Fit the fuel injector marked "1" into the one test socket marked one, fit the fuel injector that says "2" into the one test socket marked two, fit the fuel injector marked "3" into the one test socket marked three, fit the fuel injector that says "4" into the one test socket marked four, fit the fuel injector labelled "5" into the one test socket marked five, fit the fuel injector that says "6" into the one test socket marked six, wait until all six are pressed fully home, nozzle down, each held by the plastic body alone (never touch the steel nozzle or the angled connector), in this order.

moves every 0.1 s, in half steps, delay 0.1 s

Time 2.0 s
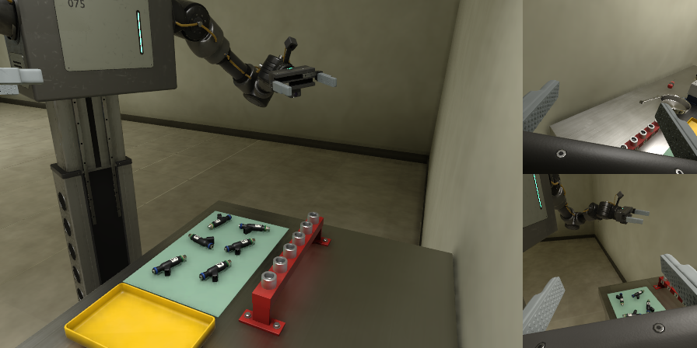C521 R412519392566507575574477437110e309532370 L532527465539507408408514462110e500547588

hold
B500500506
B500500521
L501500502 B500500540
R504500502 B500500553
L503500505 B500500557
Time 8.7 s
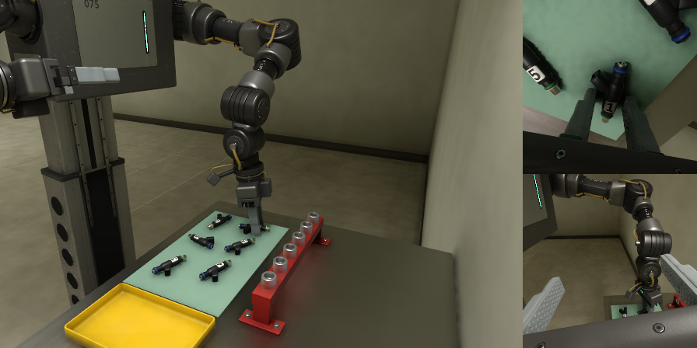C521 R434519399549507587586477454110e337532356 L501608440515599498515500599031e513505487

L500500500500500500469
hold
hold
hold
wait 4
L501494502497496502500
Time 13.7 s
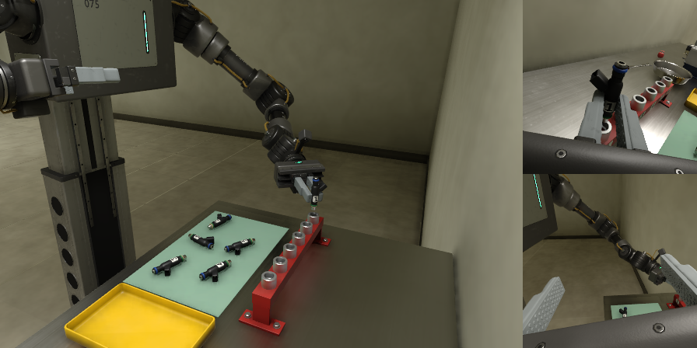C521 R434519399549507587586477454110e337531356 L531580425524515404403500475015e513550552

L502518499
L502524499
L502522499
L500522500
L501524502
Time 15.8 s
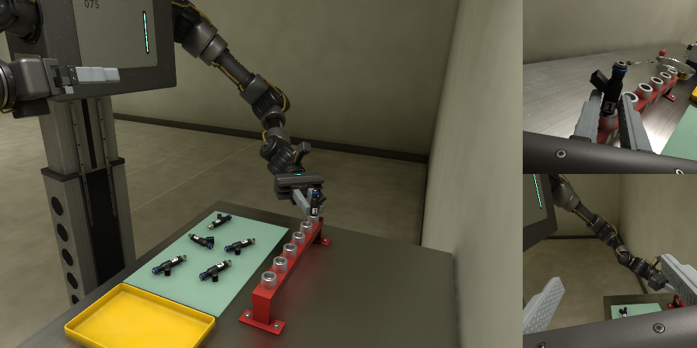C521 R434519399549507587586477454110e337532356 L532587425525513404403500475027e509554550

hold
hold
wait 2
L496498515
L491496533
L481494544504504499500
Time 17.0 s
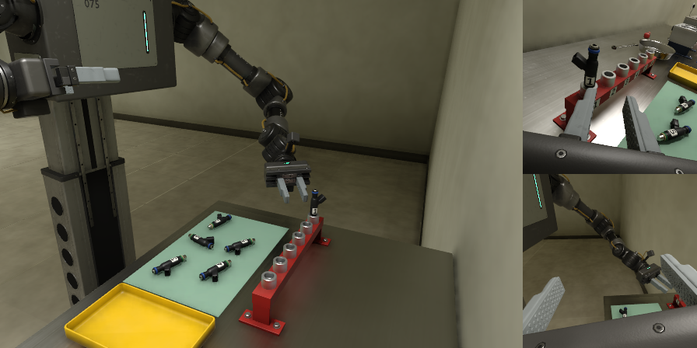C521 R434519399549507587586477454110e337532356 L521586436513522403401504488032e512548561

L434500520523532494500
L432500517524532496500
L432500514524532496500
L432502514524532496500
L432504514524532493500e528460474
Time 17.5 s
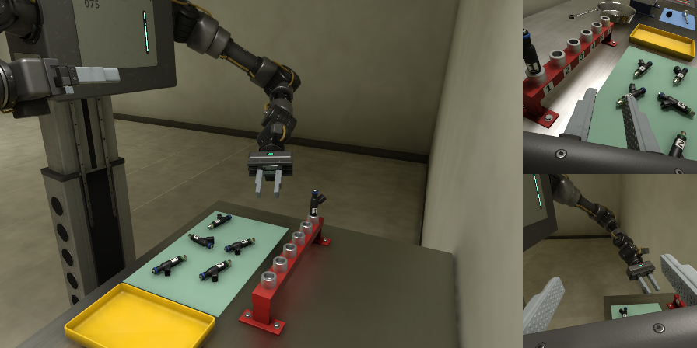C521 R434519399549507587586477454110e337532356 L504586441489541409401508515032e519538563

L431506513524530493500e527462465
L432506510525532495500
L432508510524532496500
L435512510524532496500
L435518510524530496500
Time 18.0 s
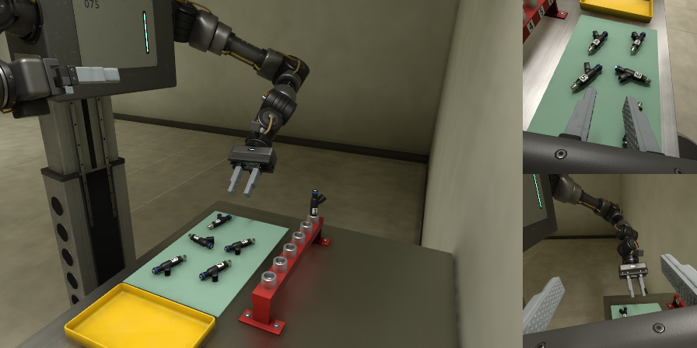C521 R434519399549507587586477454110e337532356 L488588444470559425409507542032e525530555

L445522508523528494500
L456524506521526495500
L473524503517522496500
L487520502512514497500
L495512503506508498500
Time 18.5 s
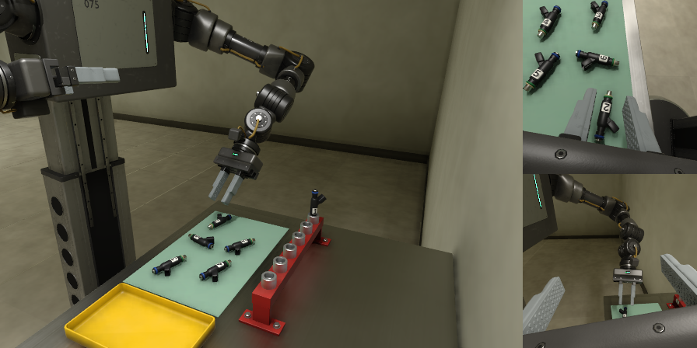C521 R434519399549507587586477454110e337532356 L477593445458571444421501561032e527526541

hold
hold
L500500500
hold
L499512498
L498532497
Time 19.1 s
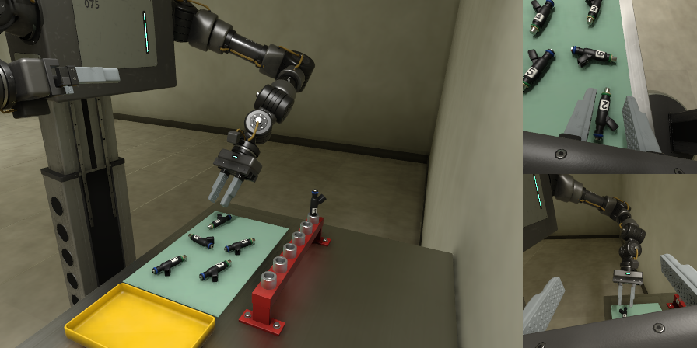C521 R434519399549507587586477454110e337532356 L476594445457573446422500563032e527525538

L497548495500502500500
L497550495
L497540495
L498530497
L499518498500500500500
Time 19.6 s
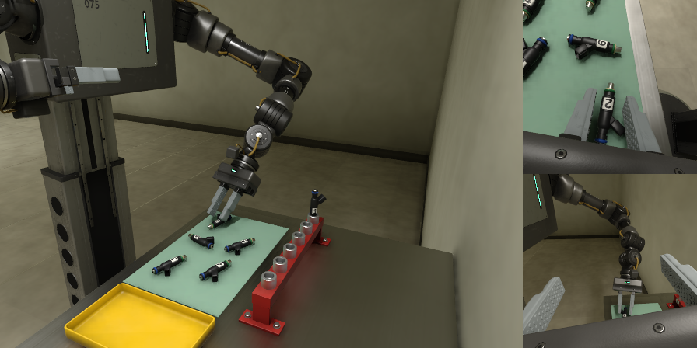C521 R434519399549507587586477454110e337532356 L476603444456572447423500564032e524531536

hold
hold
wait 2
L500498500500500500469
hold
hold
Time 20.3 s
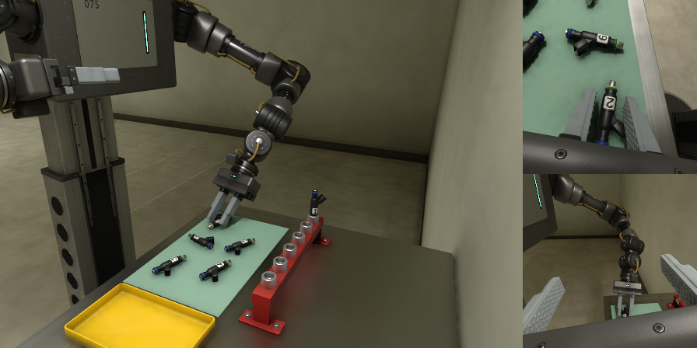C521 R434519399549507587586477454110e337532356 L475606444456572447423500564032e524532536

hold
hold
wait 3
L500490500501504494500
L502478499504506488500
L507466496507510481500
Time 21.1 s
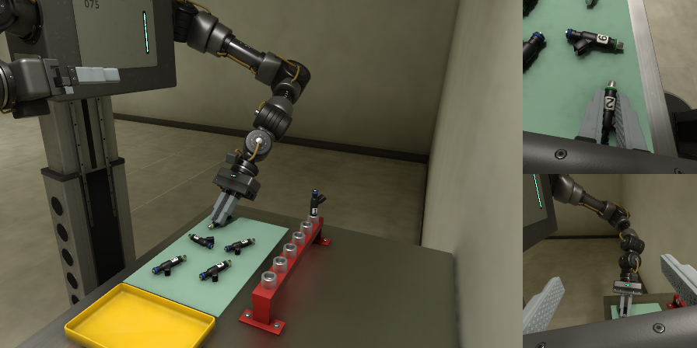C521 R434519399549507587586477454110e337532356 L475606444457573447423501564014e524532536

L512460492508514476500
L517456489509518470500
L523456487511520466500
L529458483511520466500
L534462482511520466500
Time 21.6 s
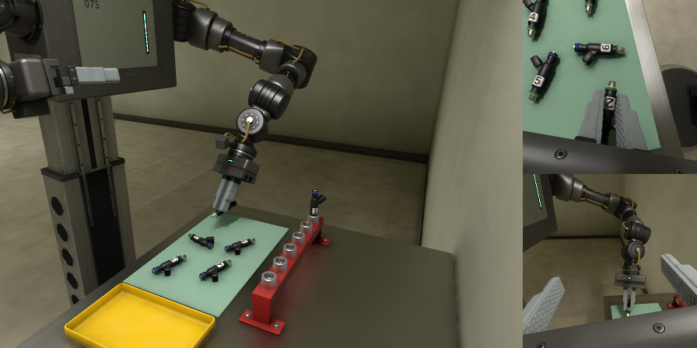C521 R434519399549507587586477454110e337532356 L479596442468584457433512573014e527519525

L535466481511518466500e495424428
L537468480511518466500e488430429
L538470477511520466500
L539474476511520466500
L539478476510520464500
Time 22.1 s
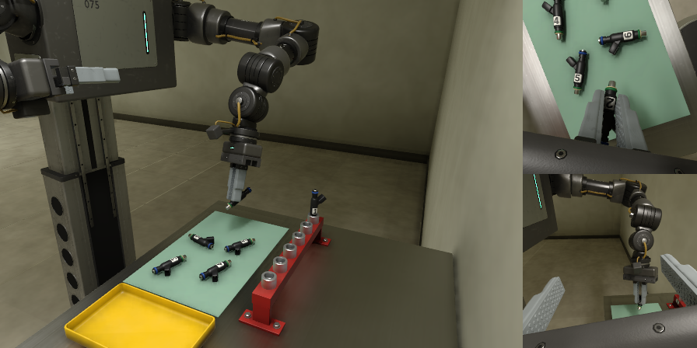C521 R434519399549507587586477454110e337532356 L488587437488594469451521585014e526502508

L542478476510518464500
L542480476511518466500
L544480475511518466500
L543482474510520464500
L543484474510520464500
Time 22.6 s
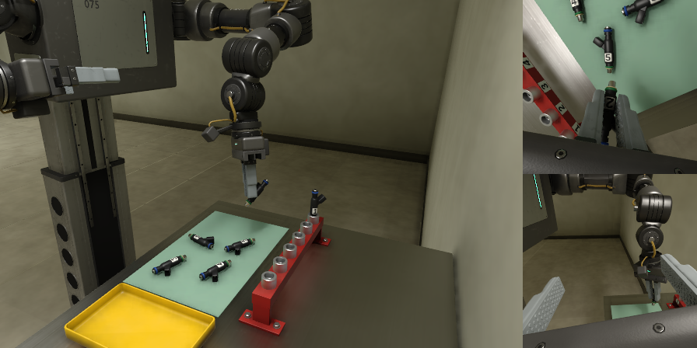C521 R434519399549507587586477454110e337532356 L498582431511597478473524593014e519491494

L544488475511518466500
L544488475511518466500
L544490475511520466500
L544492475510520464500
L545494474508520466500
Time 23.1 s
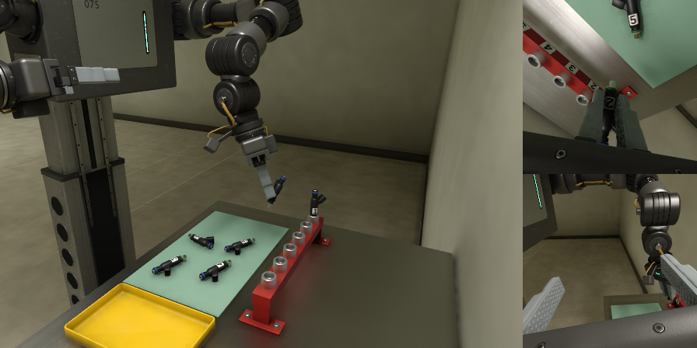C521 R434519399549507587586477454110e337532356 L508580425534593483494520598014e510486482

L545496474508518466500
L545500474509518467500
L544502475511518466500
L538506477509518467500
L531510482509518470500
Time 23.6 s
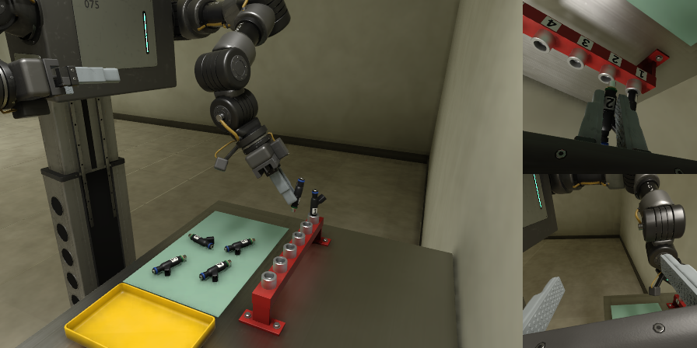C521 R434519399549507587586477454110e337532356 L520579418558580483516509598014e501486473

L519514489506514477500
L511514495503510483500e491524490
Le496516498
hold
hold
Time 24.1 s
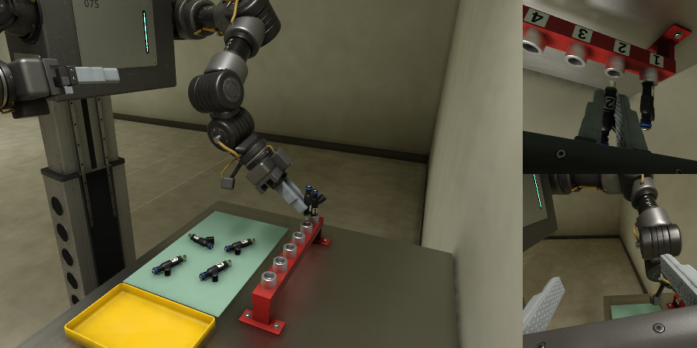C521 R434519399549507587586477454110e337532356 L525581415570569480527500596014e496492469

hold
hold
L500510500
L499520498500498500500
L499524498e497528499
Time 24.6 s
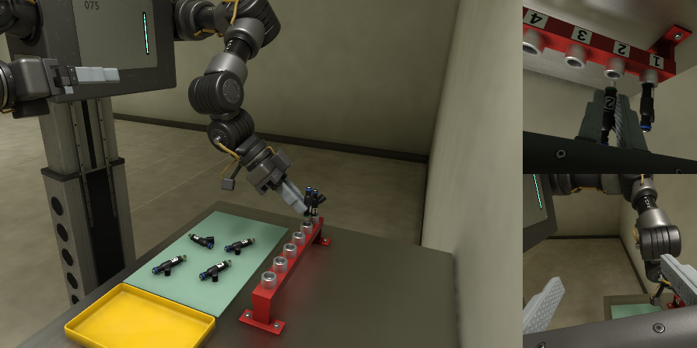C521 R434519399549507587586477454110e337532356 L525583415570569480527500596014e496492469

L500522500e499530503
L501520502e504530507
L498524501e503526505
L500528500501500504500e499524503
L500528500e502516503
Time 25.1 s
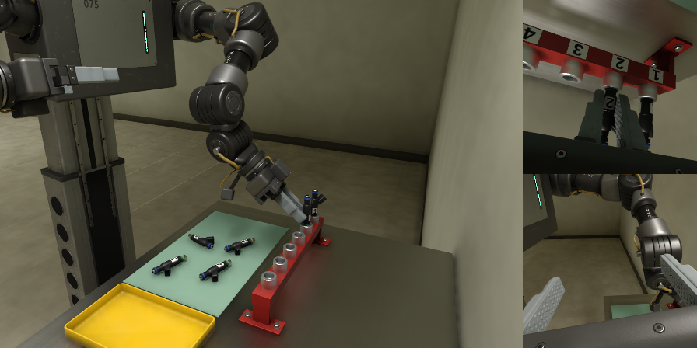C521 R433518399549507587586477454110e337532356 L525587415571568480526500596014e496498469

L500534500502500506500e503522505
L500538500503502508500e499522503
L500536500
hold
hold
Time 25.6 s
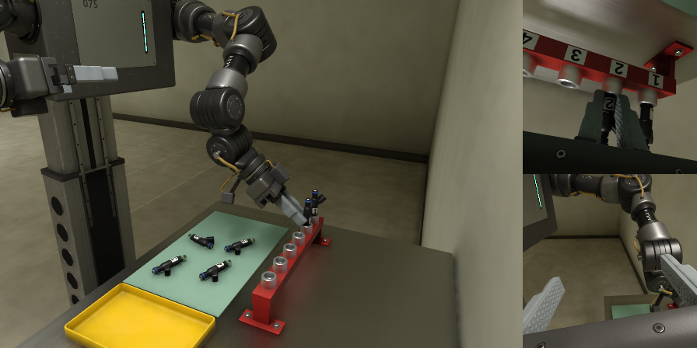C521 R433518400549507587586476454110e337532356 L525589415571568480526500596015e496501469

hold
L500520500501500504500
L499510498500500500500
L500504500
L500498500
hold
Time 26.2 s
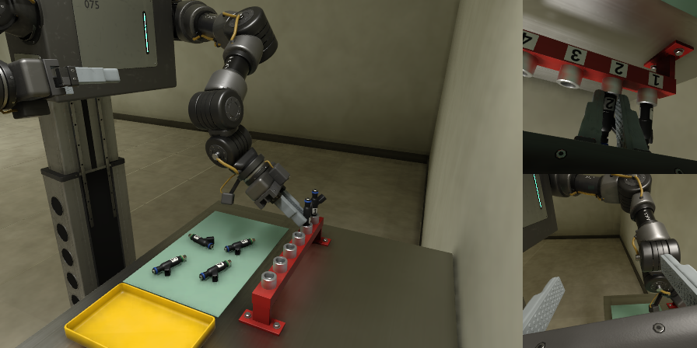C521 R434519399549507587586477454110e337532356 L525589415572567481526500597014e495501469

L500500500498500501517
hold
hold
hold
hold
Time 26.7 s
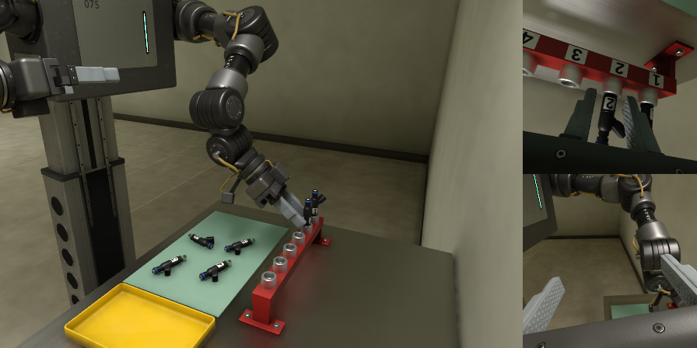C521 R434519399549507587586477454110e337532356 L525589415571567480526501596031e496500469

hold
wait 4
R508514502498502504484 L489490505
R518532505494504509468 L476476511
R529554507490508514500 L471460525501500502500
R534572508485510517471 L475450541
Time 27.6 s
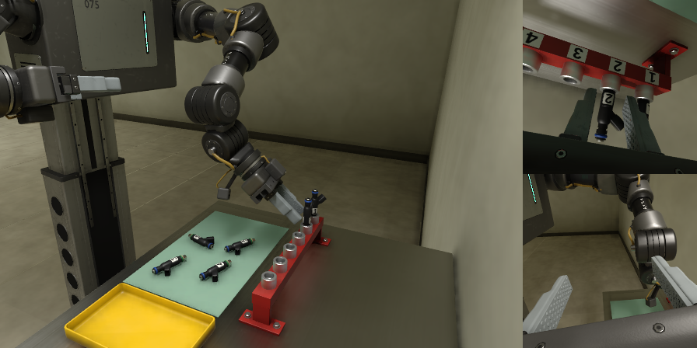C521 R436523400550511586586479453084e338532356 L522586417571568480526501596031e496499469

R538588506483512521500 L484444559504498502500e514432510
R541596506482514524483 L493440572505496504500e508408509
R538602506482516524500 L502440581506494506500e507396514
R535604505481516525483 L507440585506492506500e511400524
R535606505481514525500 L510444587507492507500e506402527
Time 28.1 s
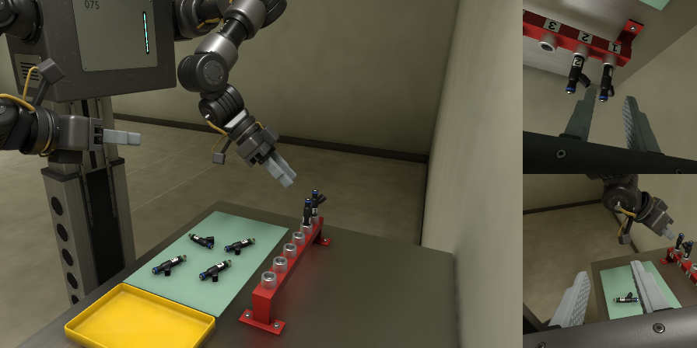C521 R445546401555532577583487446040e345536356 L519572432569570483524499597031e499481472

R537606504481514525500 L510446587507494507500e512412535
R537608504481514525500 L513448588507494507500e517422544
R533606502481514525500 L513450588506494506500e511420545
R531606503481514525500 L514450589506492506500e508422548
R528604503481514525500 L515450591506492506500
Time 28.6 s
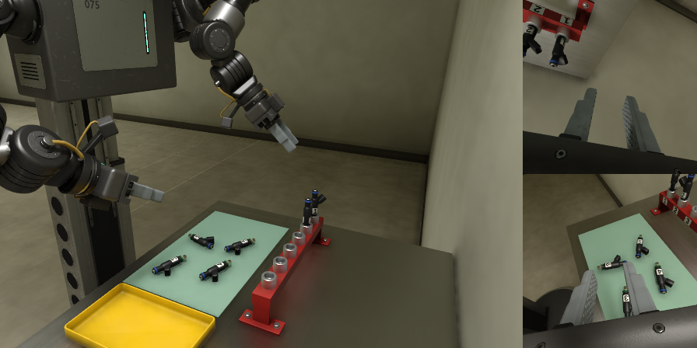C521 R453569402554552566579495439031e355543358 L521560451566574489521496598031e502459481

R524592503481514522500 L515454591507494507500
R517582503483514521500 L517458590507494507500
R511560502487510516500 L515468584506494506500
R506540501491508511500 L513480573505494504500
R502520499 L507498550503496505500
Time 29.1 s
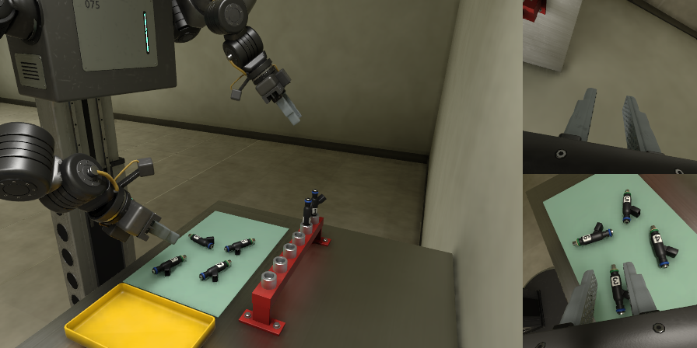C521 R459592403549571551572500431031e365550362 L525549475562578497516492598031e508445497

L505510528
L502512511501498502500
hold
L500500500
hold
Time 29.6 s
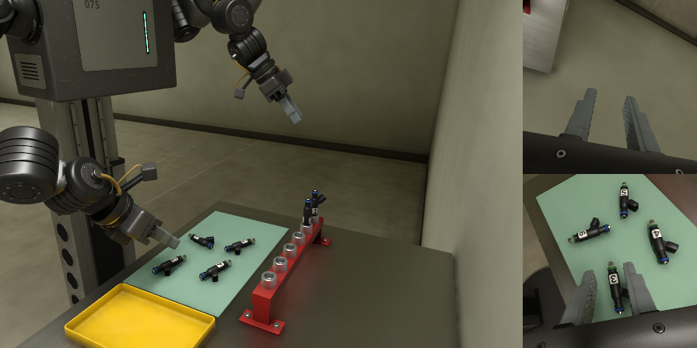C521 R459594403549572549571500430031e365551363 L526550480561579499514491599031e511446502

hold
R502520503
R504542507
R504552509
R503546505
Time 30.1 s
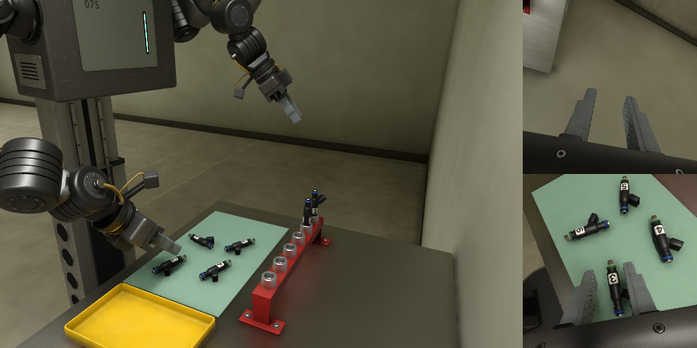C521 R459599404548572549571500430031e365552364 L526550480561579499514491599031e511445502

R502534503
R502522503
R502512503
hold
hold
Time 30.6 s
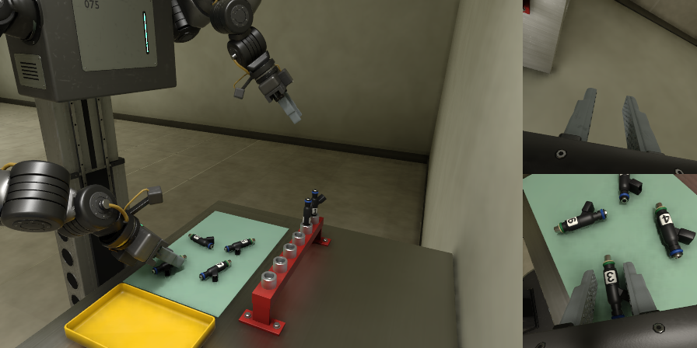C521 R460606404549572549571500430031e366555367 L526550480561579499514491599031e511445502

hold
R499500498500500500469
hold
hold
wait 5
R501488502496496501500
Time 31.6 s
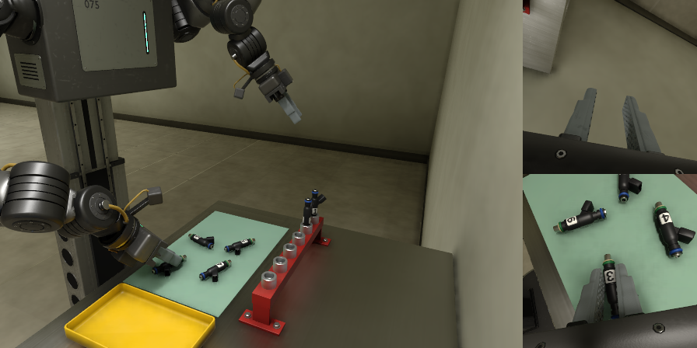C521 R460606404549572549571500430014e366555367 L526550480561579499514491599031e511445502

R504478502488492501500
R508466502481486501500
R513462501474482501500
R522458500469478501500e561454466
R529458500467476501500e574436460
